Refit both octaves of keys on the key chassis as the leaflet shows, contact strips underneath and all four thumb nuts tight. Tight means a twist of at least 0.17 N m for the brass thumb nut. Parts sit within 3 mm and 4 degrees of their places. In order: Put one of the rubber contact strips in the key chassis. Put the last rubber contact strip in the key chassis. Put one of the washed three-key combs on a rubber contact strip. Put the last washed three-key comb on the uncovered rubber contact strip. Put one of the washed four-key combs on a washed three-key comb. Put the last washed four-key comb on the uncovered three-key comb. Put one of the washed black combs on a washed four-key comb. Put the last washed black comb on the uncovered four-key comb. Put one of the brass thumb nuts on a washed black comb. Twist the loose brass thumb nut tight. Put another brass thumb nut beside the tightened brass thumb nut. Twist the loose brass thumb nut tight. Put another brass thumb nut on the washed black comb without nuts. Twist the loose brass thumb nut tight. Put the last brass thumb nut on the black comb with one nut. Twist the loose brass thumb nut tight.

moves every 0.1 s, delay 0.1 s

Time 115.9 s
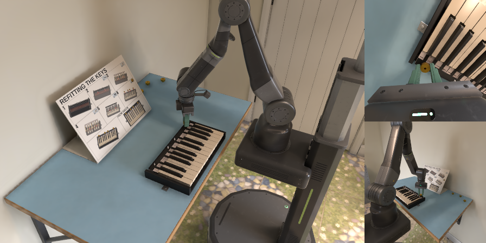C540 R500742538499600500512500401025e537601518

R501500500500500500500
hold
R500499500500496500500
R500499500500477500500
R501500500500456500500
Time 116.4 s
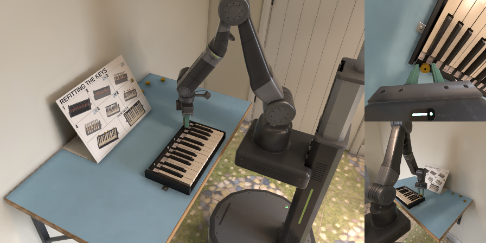C540 R500742538500600500512500401031e537601518

R501500500500446500500
R501499500500444500500
R501499500500444500500
R501500500500444500500
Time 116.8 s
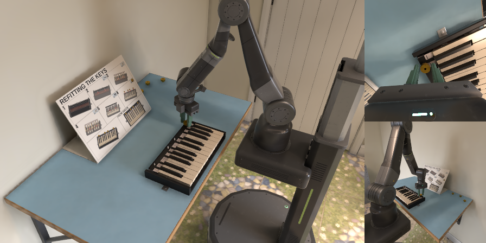C540 R500742538500600500575500434031e537601518

R501500500500444500500
R501499500500444500500
R501499500500444500500
R501500500500443500500
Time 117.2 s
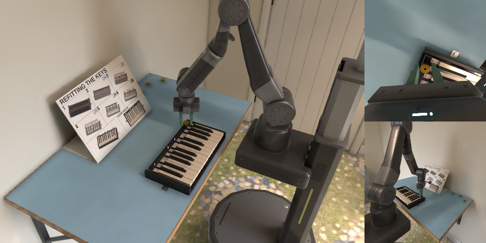C540 R500742538500600500599500510031e537601518

R501500500500443500500
R501499500500444500500
R501499500500444500500
R501500500500444500500
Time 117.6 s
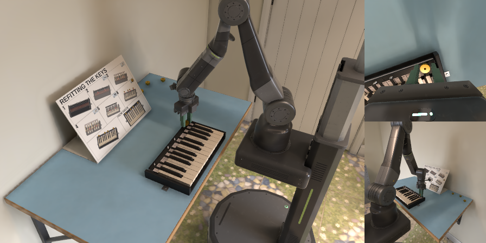C540 R500742538500600500559500580031e537601518

R500500500500444500500
R500499500500444500500
R501499499500444500500
R501500499500444500500
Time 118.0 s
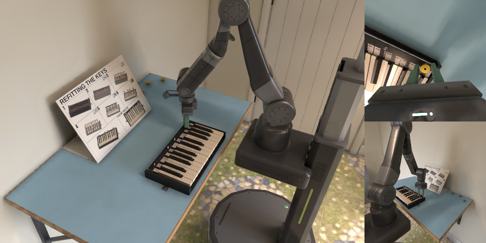C540 R500742538500600500481500598031e537601518

R501500500500444500500
R501499500500444500500
R501499500500444500500
R501500500500444500500
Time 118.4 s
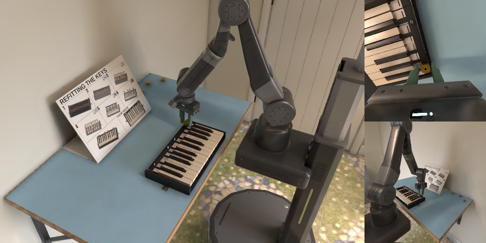C540 R500742538500600500415500552031e537601517

R501500500500444500500
R501499500500443501500
R501499500500443501500
R501500500500448500469
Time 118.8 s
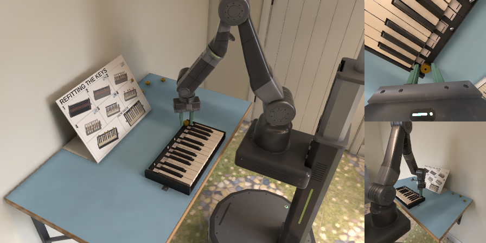C540 R500742538500600500404500472031e537601517

R501500500500467500500
hold
R501499500500498500500
hold
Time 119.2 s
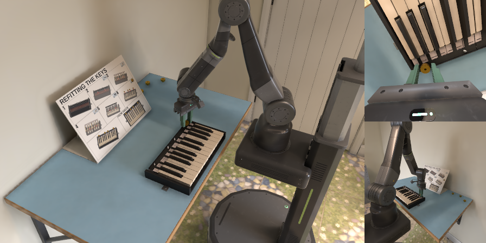C540 R500742538499600500429499429031e537601518

hold
hold
hold
R501500500500525500500
R501500500500550500500
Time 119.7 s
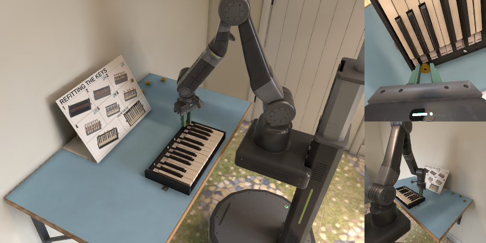C540 R500742538500600500427500432024e537601517

R501500500500560500500
R501500500500561500500
R501500500500561500500
R502500500500561500500
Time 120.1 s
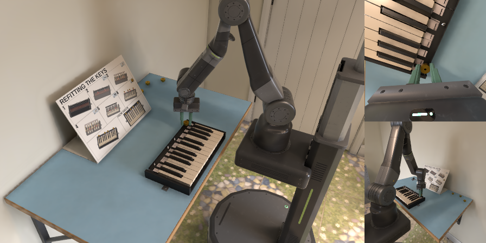C540 R500742538500600500401500513024e537601517

R502500500500561500500
R502500500500561500500
R502500500500561500500
R503500500500561500500
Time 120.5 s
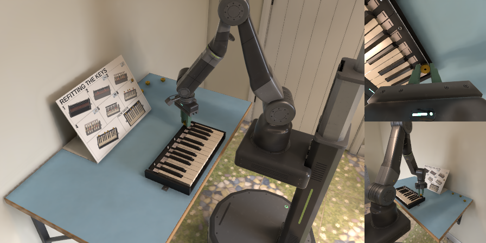C540 R500742538500600500448500585024e537601517

R503500500500561500500
R503500500500561500500
R503500499500561499500
R503500499500561499500
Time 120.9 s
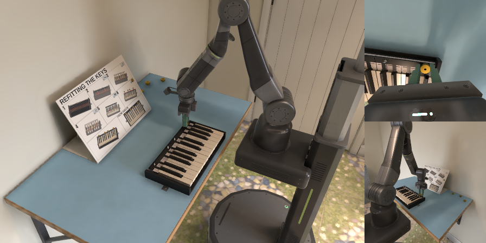C540 R500742539499600500535500594024e537601517

R503500499500561499500
R503500499500561500500
R502500499500561500500
R502500498500561500500
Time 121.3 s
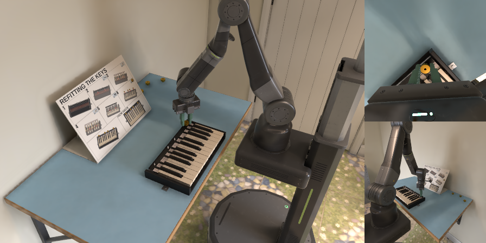C540 R500742539500600500595500531024e537601518

R502500498500561500500
R502500498499561500500
R502500499499561500500
R502500500500561500500
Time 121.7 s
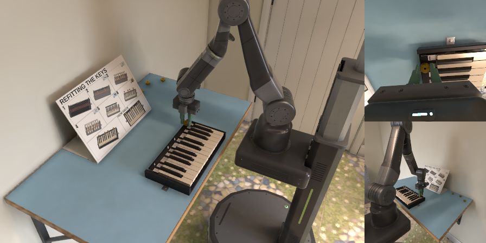C540 R500742538500600500584500445023e537601518

R502500500500561499500
R502500499500557499514
R502500499500536500509
R502500499500514500500
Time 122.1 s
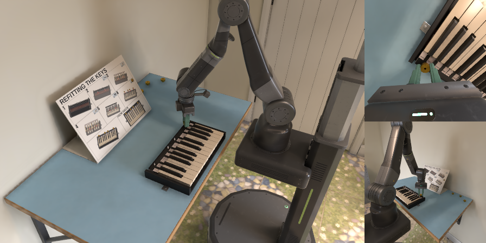C540 R500742538500600500516500401023e537601518

hold
R501500500500496500500
R501499500500476500500
R501499500500456500500
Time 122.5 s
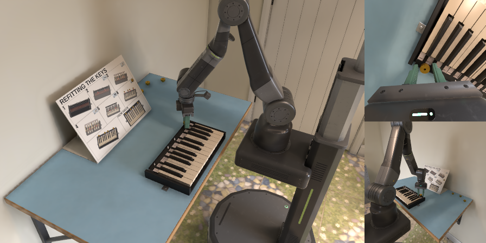C540 R500742538500600500516500401037e537601518

R501499500500446500500
R501500500500444500500
R501500500500444500500
R501500500500444500500
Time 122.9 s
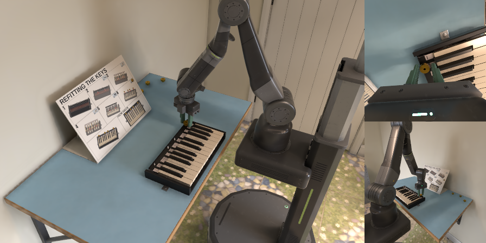C540 R501742538500600500581500442032e537601517

R500499500500444500500
R500499500500444500500
R501499500500444500500
R501500500500444499500
